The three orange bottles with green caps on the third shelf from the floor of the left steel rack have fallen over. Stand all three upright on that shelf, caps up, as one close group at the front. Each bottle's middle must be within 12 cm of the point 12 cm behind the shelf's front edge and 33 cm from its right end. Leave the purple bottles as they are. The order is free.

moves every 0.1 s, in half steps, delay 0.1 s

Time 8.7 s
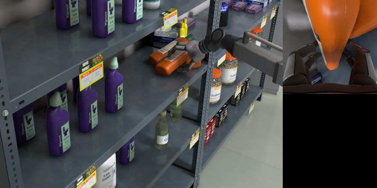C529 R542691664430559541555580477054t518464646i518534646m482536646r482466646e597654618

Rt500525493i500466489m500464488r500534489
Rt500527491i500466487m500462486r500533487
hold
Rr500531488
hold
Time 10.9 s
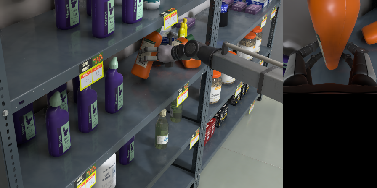C529 R507679641426539554567538564045t519469646i518529645m482533646r482472645e570654589

R474502476526486478500
R480504479525486480500
R480504479522486481500
R482504479522488481500
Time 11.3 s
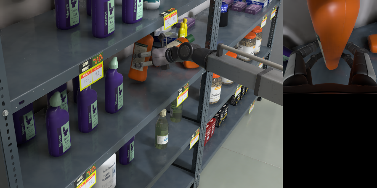C529 R502679636426541554564515576045t519469646i518529645m482533646r482472645e565654585

R486504483519490483500
R491504488515492486500
R495502493509494492500
hold
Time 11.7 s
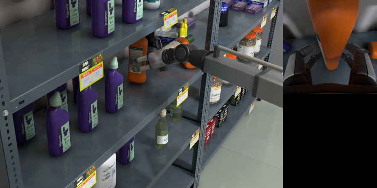C529 R500681634427542554560500580045t518469646i518529645m482533646r482472645e562654583

hold
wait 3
R500502500
R500504500
R501506498
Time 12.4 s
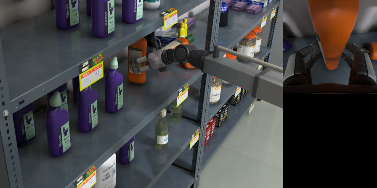C529 R500681634427542554560500580045t518469646i518529645m482533646r482472645e562655583

R501506498
R501506498
R502508501e500510500
R503508499e500512500
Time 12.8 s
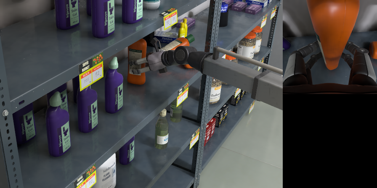C529 R500682634427542554560500580045t518469646i518529645m482533646r482472645e562656583

R501508498e500512500
R500498500e500498500
Re500496500
hold
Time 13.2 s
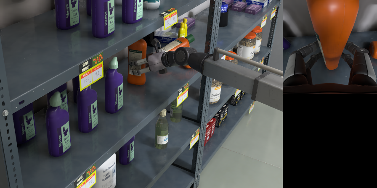C529 R500683634427542554560500580045t519469646i518529645m482532646r482472645e562657583

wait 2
R500500500t500519495i500475492m500472492r500524492
Rt500506499i500491498m500490498r500508498
Rt500499500i500501500m500501500r500499500
Rt500499500i500501500m500501500
Rt500499500i500501500m500501500r500499500
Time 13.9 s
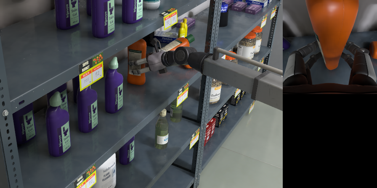C529 R500683634427542554560500580051t519465646i518532646m482536646r482469646e562657583

Rt500499500i500501500m500501500r500499500
Rt500495500i500506500m500505500r500494500
Rt500488500i500514501m500512501r500485501
Ri500514501m500512501r500485501
Rm500507500
hold
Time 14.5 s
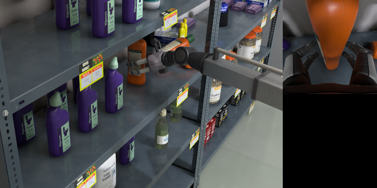C529 R500683634427542554560500580073t519455646i518543647m482545647r482457647e562657583

hold
R503500499
R516494493500500504500
R531484485500502512500
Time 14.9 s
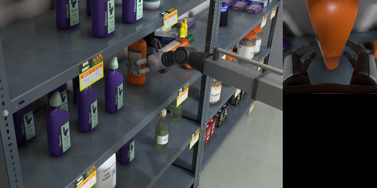C529 R501682633427542554560501580078t519453646i518547647m482547646r482453647e564657582

R549472477500504521500
R558462475499506527500
R560454483498508531500
R552450493497510533500
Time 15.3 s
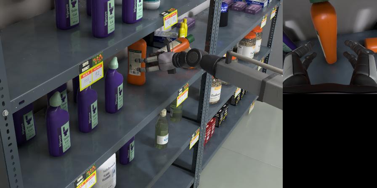C529 R510676629423531556561510578078t519453646i518547647m482547646r482453647e573657578

R545450505497512533500
R541450514496514532500
R535452524496516532500
R531456531495518534500
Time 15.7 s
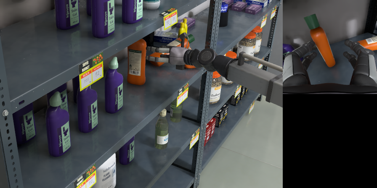C529 R520665632424513564564528571078t519453646i518547647m482547646r482453647e584657574

R530462540493522533500
R532466545492524530500
R530470549491524529500
R527476550491522529500
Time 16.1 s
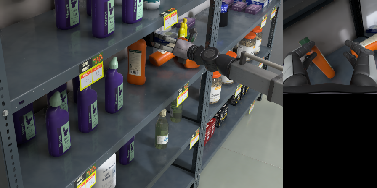C529 R527657641433501575566547559078t519453646i518547647m482547646r482453647e585657576

R526484551489524528500
R527492554486526524500t500499500i500501500m500501500r500499500
R526502556484526521500
R526508556482526520500t500498500i500502500r500498500
